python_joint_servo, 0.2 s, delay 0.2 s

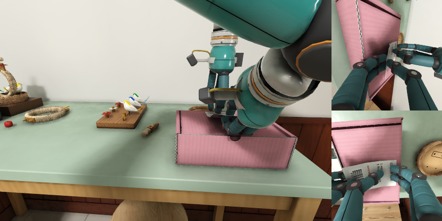R joints 111 39 -93 66 104 -78 48, 596 -95 100, 0 0 -100, 100 0 0, 13, tips 0 -15 145, 12 15 146, -12 15 146. L joints 118 15 -102 101 42 -86 -56, 514 -106 106, 82 -1 -58, 58 -1 82, 0, tips 0 7 146, 12 -7 147, -12 -7 147. Torso joints 441. Base. Head 5 19. Camera 197 8 222, 94 8 -32, 8 -100 0
right.servo_j([1.934, 0.687, -1.615, 1.155, 1.820, -1.361, 0.836])
right.gripper.move(0.013)
right.move_thumb(0.000, -0.015, 0.145)
right.move_index(0.012, 0.015, 0.146)
right.move_middle(-0.012, 0.015, 0.146)
left.servo_j([2.055, 0.262, -1.778, 1.755, 0.731, -1.498, -0.985])
left.gripper.move(0.000)
left.move_thumb(0.000, 0.007, 0.146)
left.move_index(0.012, -0.007, 0.147)
left.move_middle(-0.012, -0.007, 0.147)
torso.move(0.441)
base.move(0.000, 0.000, 0.000)
head.move(0.080, 0.331)

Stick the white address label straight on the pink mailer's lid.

right.servo_j([1.915, 0.679, -1.617, 1.151, 1.809, -1.345, 0.836])
left.servo_j([2.053, 0.261, -1.779, 1.753, 0.730, -1.497, -0.986])
left.gripper.move(0.004)
left.move_thumb(0.000, 0.012, 0.146)
left.move_index(0.012, -0.011, 0.148)
left.move_middle(-0.012, -0.011, 0.147)
